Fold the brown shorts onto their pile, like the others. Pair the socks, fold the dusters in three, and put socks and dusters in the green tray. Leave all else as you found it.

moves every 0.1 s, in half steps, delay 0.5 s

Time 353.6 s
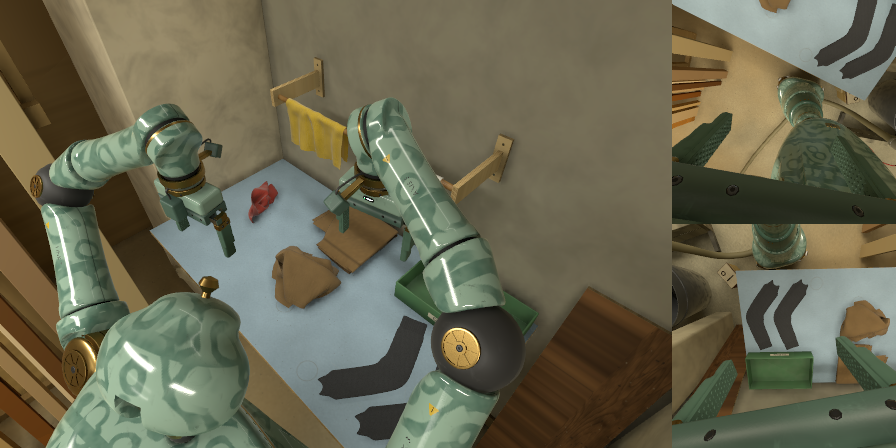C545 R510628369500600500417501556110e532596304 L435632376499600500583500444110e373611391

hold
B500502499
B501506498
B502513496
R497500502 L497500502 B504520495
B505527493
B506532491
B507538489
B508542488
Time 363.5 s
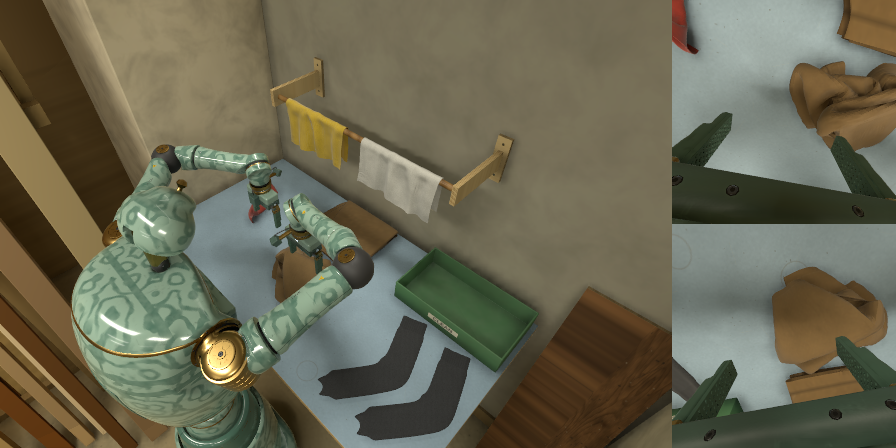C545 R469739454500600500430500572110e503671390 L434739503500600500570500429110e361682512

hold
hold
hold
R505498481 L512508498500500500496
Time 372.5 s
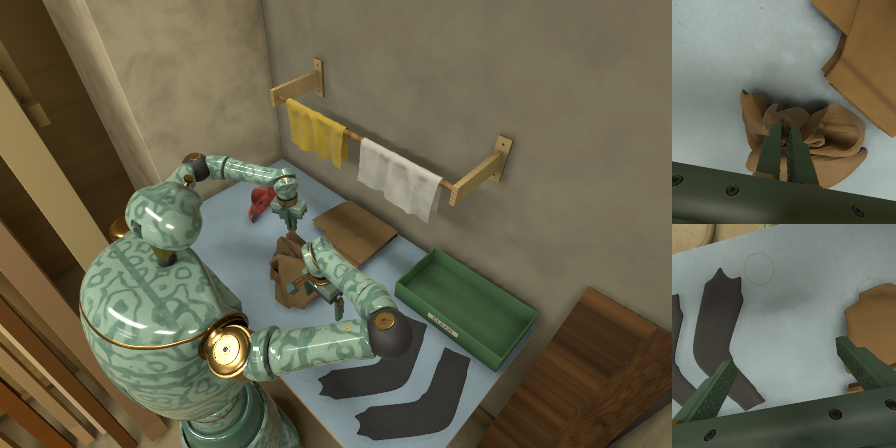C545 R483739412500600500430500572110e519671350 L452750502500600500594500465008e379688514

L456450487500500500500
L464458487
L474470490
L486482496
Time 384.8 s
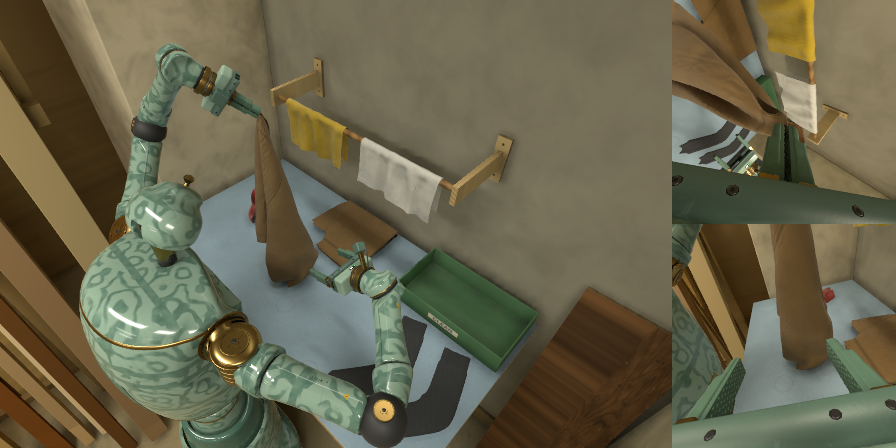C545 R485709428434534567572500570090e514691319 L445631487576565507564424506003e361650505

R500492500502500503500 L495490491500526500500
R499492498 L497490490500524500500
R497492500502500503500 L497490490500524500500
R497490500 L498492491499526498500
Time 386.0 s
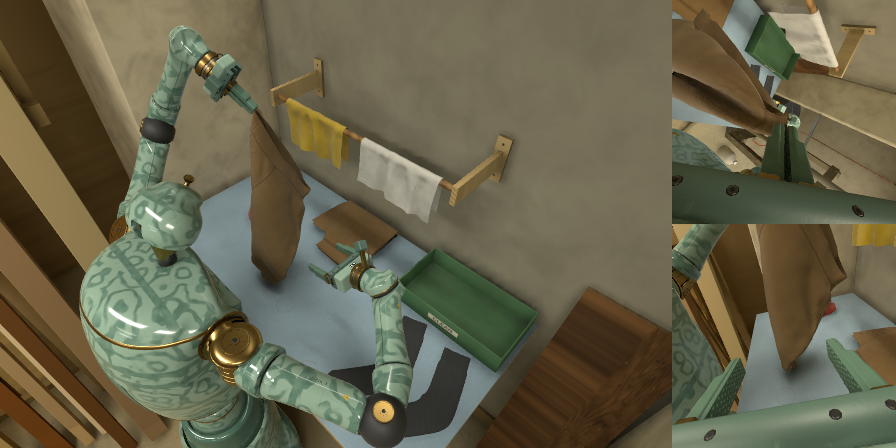C545 R484704429433527569572500570090e514692318 L443626482568564465557423471003e366652505

R497490500 L494492492500526500500
R497492500502500503500 L494492492500526500500
R498492501 L495492494500524500500
R500494500501500502500 L496492495499516498500
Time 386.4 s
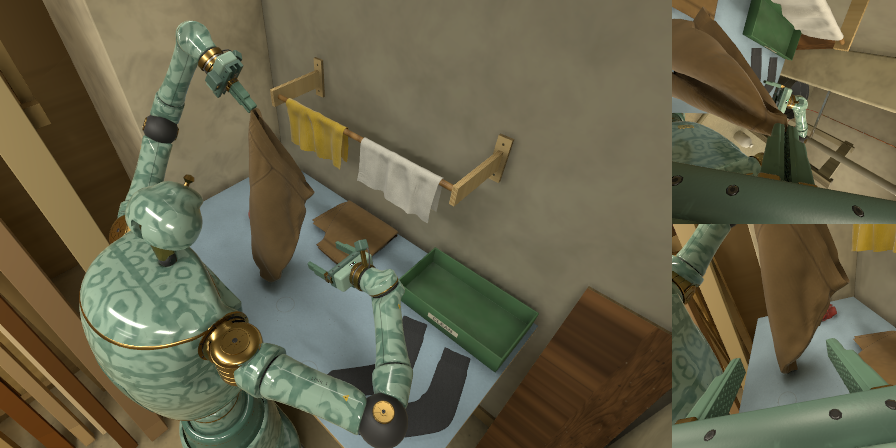C545 R484703429432524570572500570090e514692318 L443624481561564453551423460003e369650504

R497494500
R497496500501500502500 L497498500500502500500
hold
L499498498
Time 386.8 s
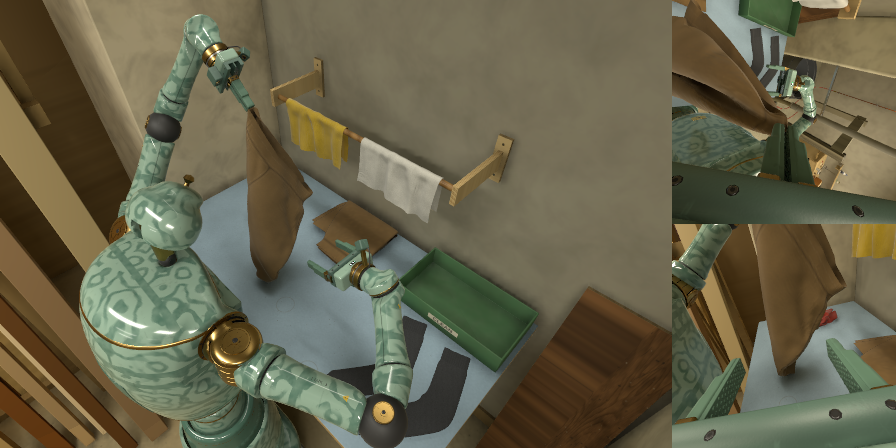C545 R483701429432522570572500570090e514692318 L442623479550564443543424452003e373647501

hold
hold
hold
hold
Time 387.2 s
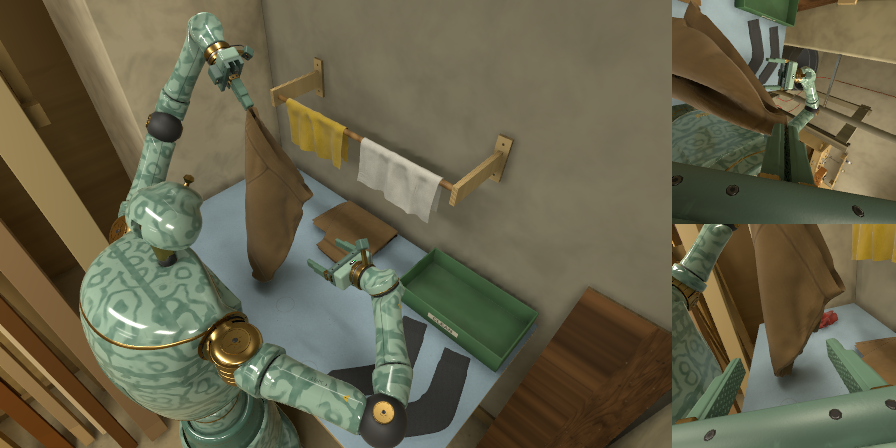C545 R483701429432520570572500570090e514692318 L441622479547564440540423450003e375646500

hold
hold
hold
hold
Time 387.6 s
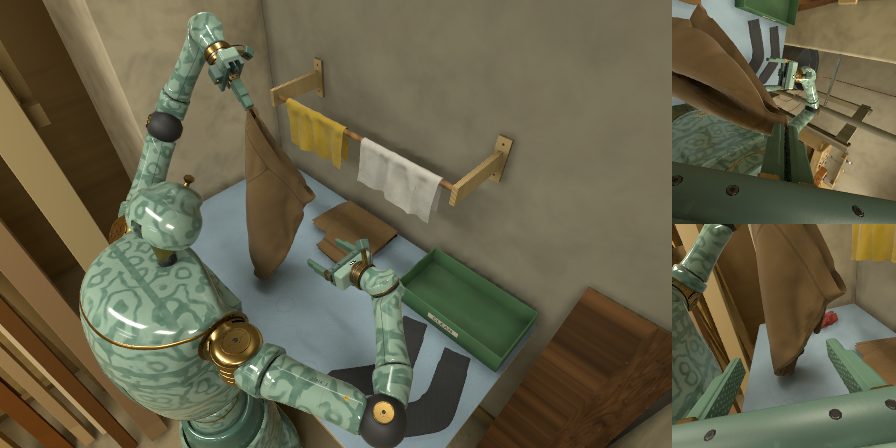C545 R483701429432520570572500570090e514692318 L441622479547564440540423450003e375646500

hold
hold
hold
hold
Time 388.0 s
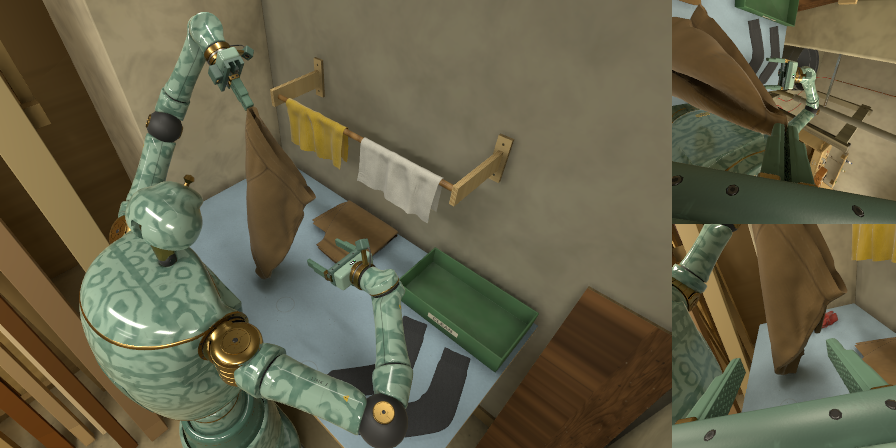C545 R483701429432520570572500570090e514692318 L441622479547564440540423450003e375646500

hold
hold
hold
hold
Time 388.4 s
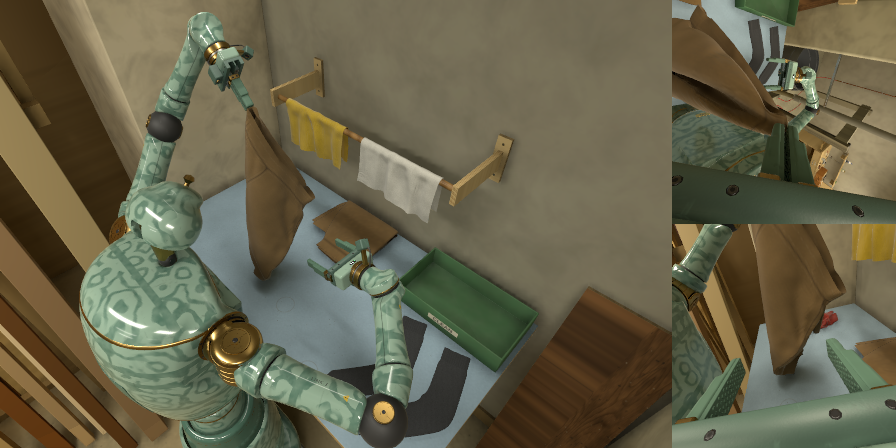C545 R483701429432520570572500570090e514692318 L441622479547564440540423450003e375646500

hold
hold
hold
hold
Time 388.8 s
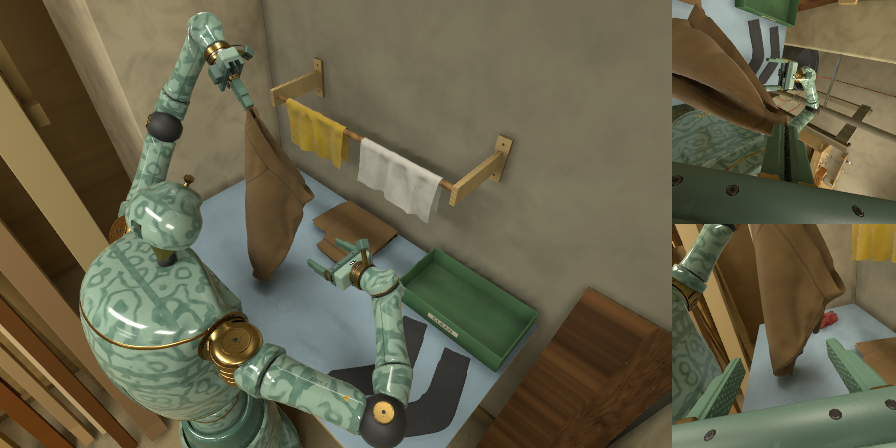C545 R483701429432520570572500570090e514692318 L441622479547564440540423450003e375646500

hold
hold
hold
hold
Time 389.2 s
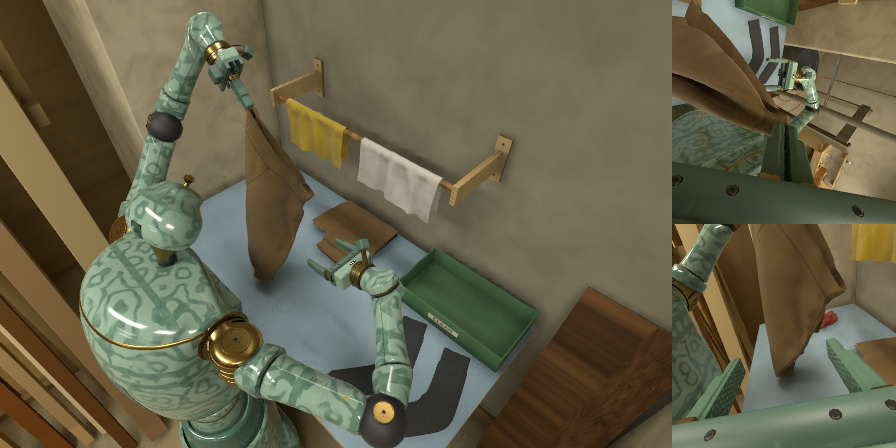C545 R483701429432520570572500570090e514692318 L441622479547564440540423450003e375646500

hold
B498500500
B487500499
B472500499
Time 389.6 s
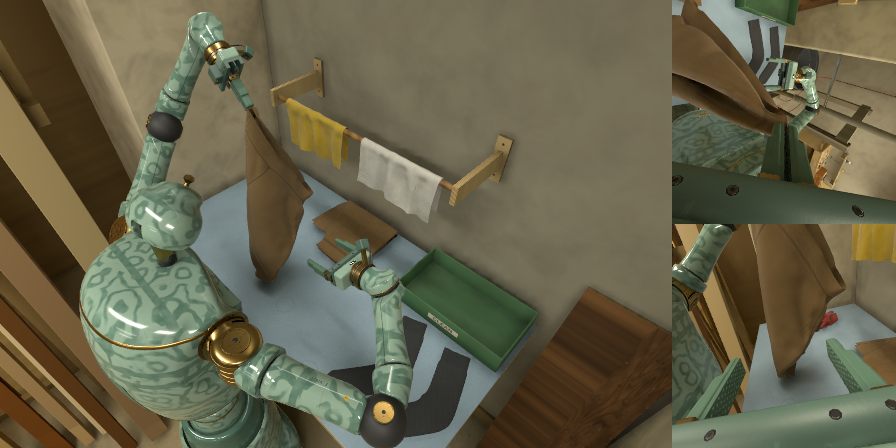C545 R483701429432520570572500570090e514692318 L441622479547564440540423450003e375646500

B459501498
B454501498
B458500498
B472500499
hold
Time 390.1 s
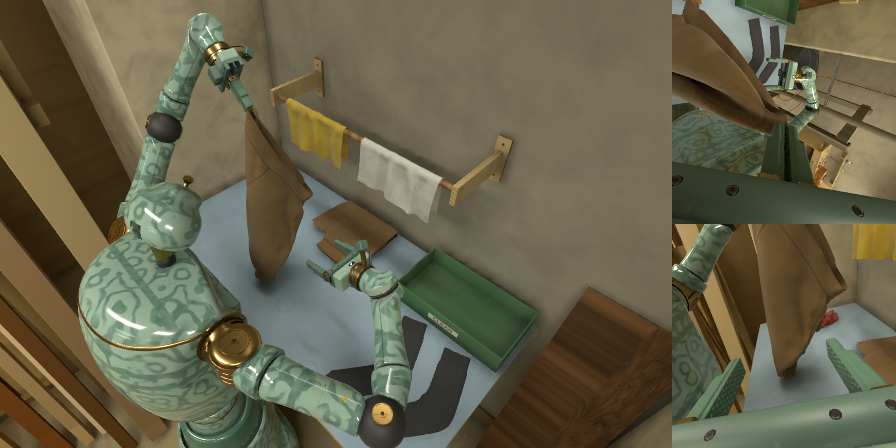C545 R481701427432520570572501570090e510692314 L439623476547564439540423450003e371646496

hold
hold
L499498498
hold
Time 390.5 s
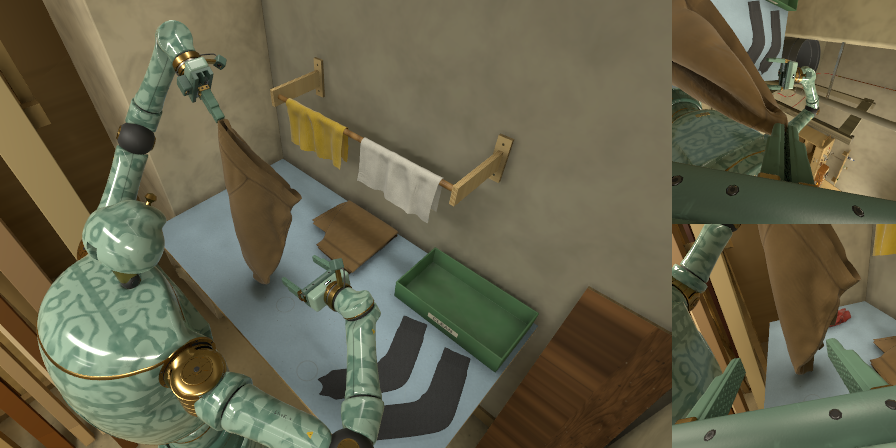C545 R467700413432520571572500569090e499692304 L425622463547564440539423449003e361646486

hold
hold
hold
hold
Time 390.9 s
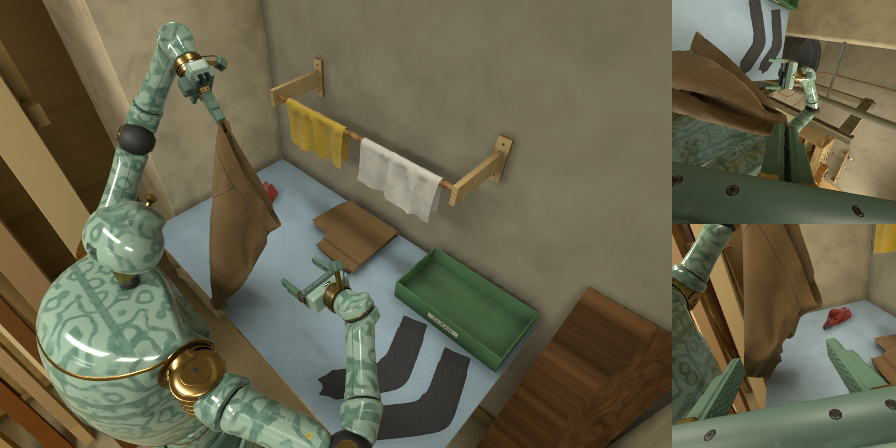C545 R468701414432520571572500569090e497692302 L426622463547564439540423450003e359646484

hold
hold
hold
hold
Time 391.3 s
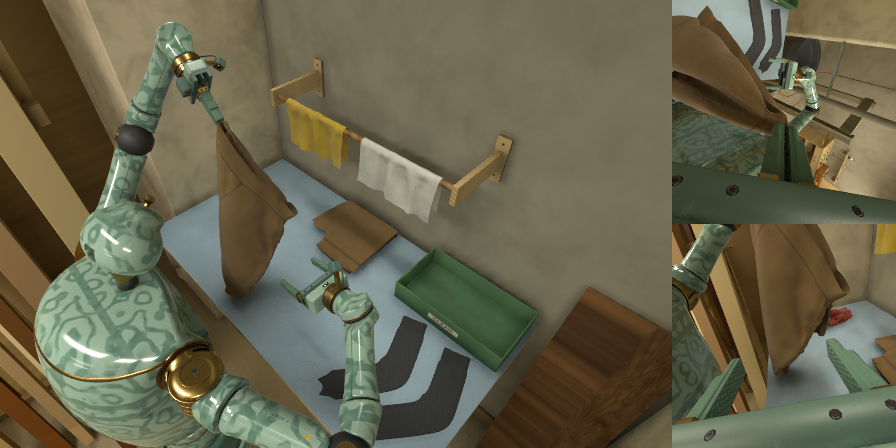C545 R468701414432520571572500569090e497692302 L426622463547564439540423449003e359646484

hold
hold
hold
hold
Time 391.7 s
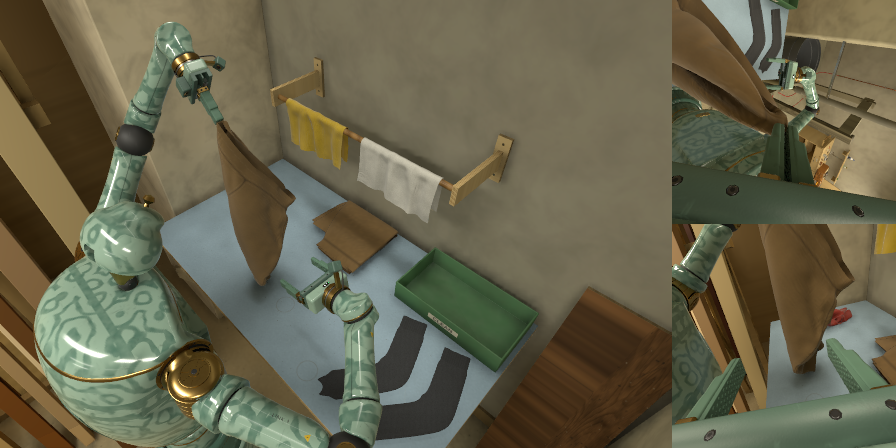C545 R467701413432520571572500569090e497692302 L426622463547564439540423449003e359646484

hold
hold
hold
hold
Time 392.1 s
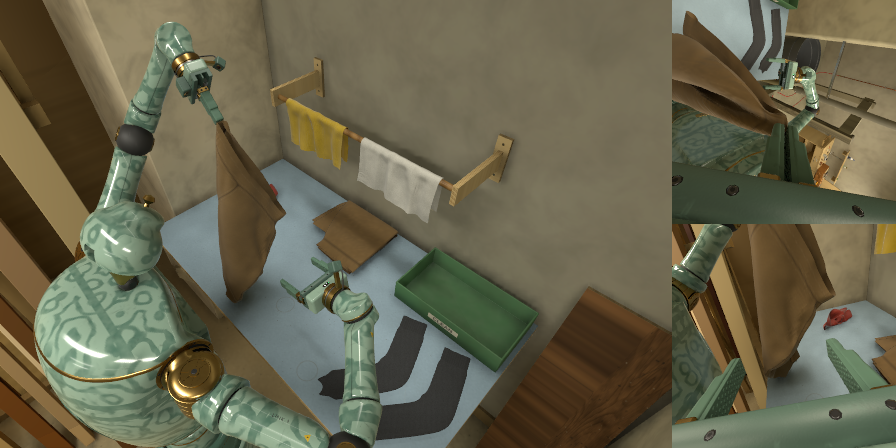C545 R467701413432520571572500569090e497692302 L426622463547564439540423449003e359646484

hold
hold
hold
hold
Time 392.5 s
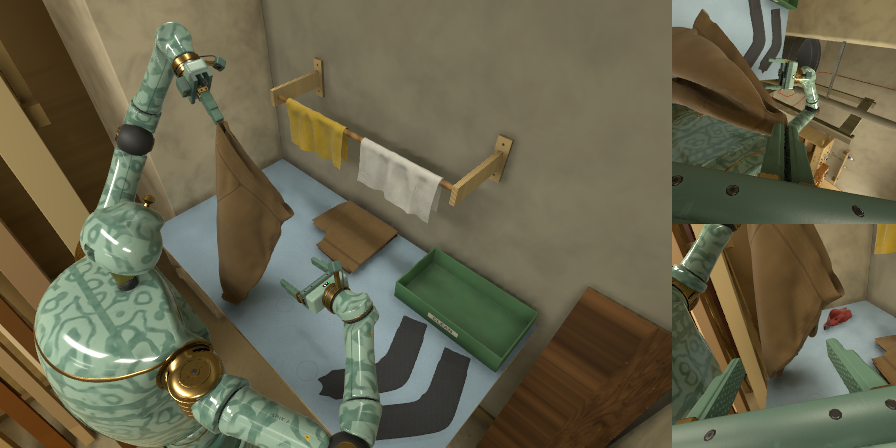C545 R467701413432520571572500569090e497692302 L426622463547564439540423449003e359646484

hold
hold
hold
hold
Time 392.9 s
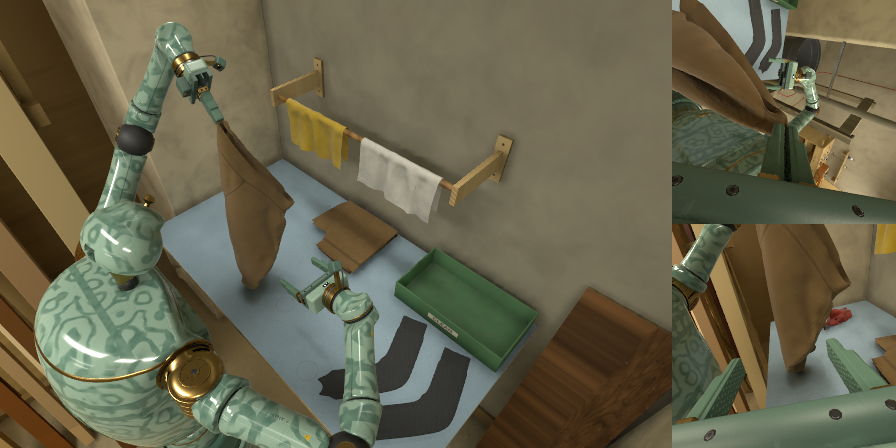C545 R467701413432520571572500569090e497692302 L426622463547564439540423449003e359646484

hold
hold
hold
hold
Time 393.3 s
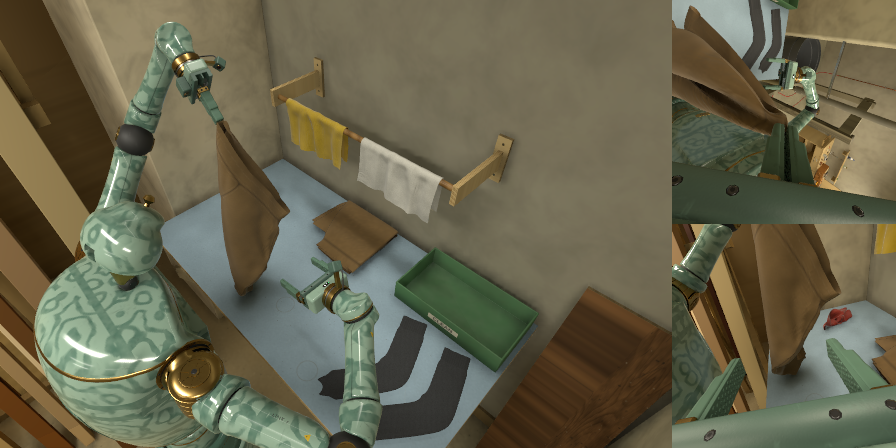C545 R467701413432520571572500569090e497692302 L426622463547564439540423449003e359646484

hold
hold
hold
hold
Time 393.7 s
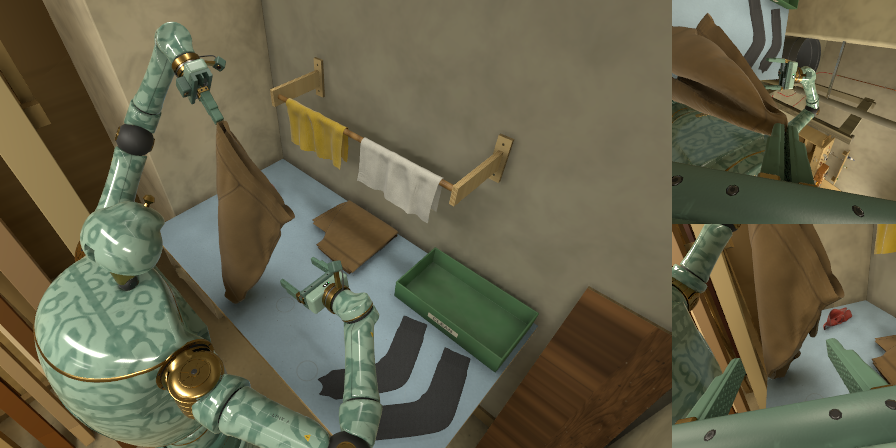C545 R467701413432520571572500569090e497692302 L426622463547564439540423449003e359646484

hold
hold
hold
hold
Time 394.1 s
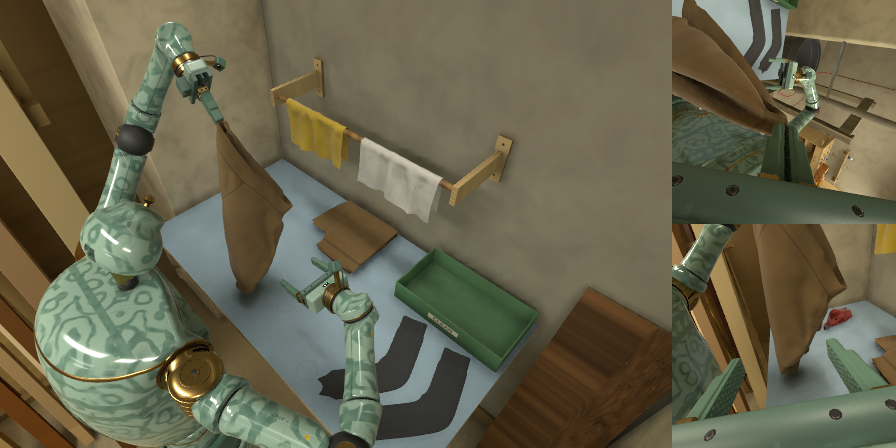C545 R467701413432520571572500569090e497692302 L426622463547564439540423449003e359646484

hold
hold
hold
hold
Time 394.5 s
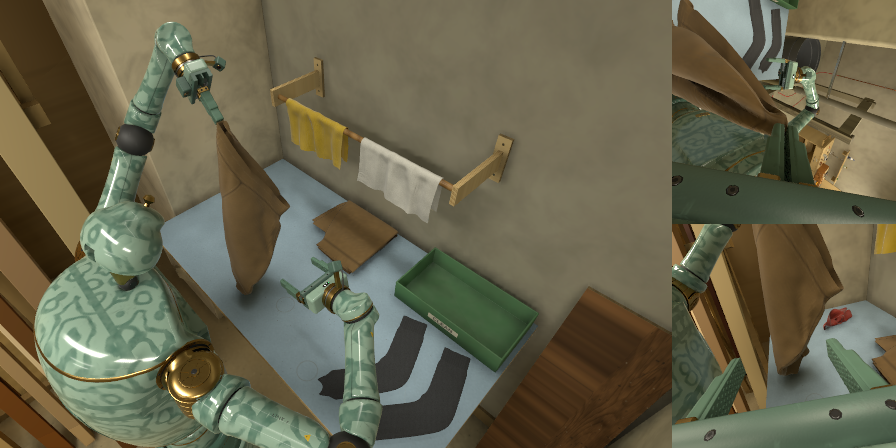C545 R467701413432520571572500569090e497692302 L426622463547564439540423449003e359646484

hold
R501498507500496500500 L498498494499502498500
R502498519501490502500 L497496490499504498500
R504500530501484502500 L497496487496508498500
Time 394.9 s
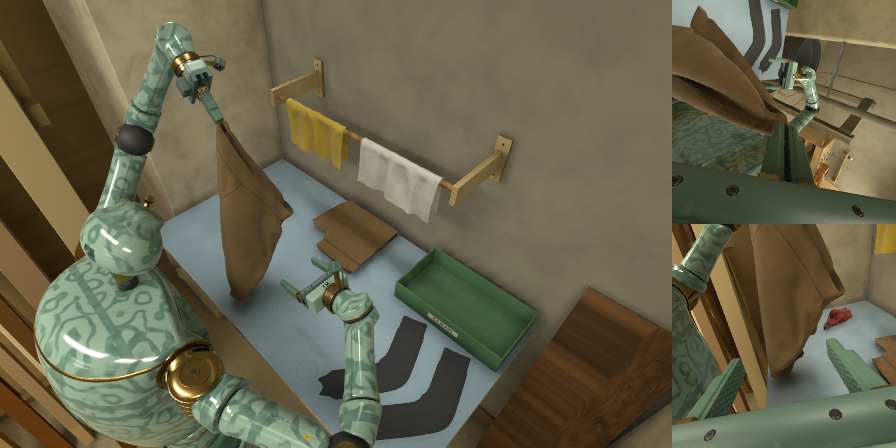C545 R467701413432520571572500569090e497692302 L426622463547564439540423449003e359646484

R506500536501482502500 L498496484496510498500
R507500541501480502500 L499498483496510498500
R507498541501480502500 L497496480495510497500
R507498538501480502500 L495496481495510497500
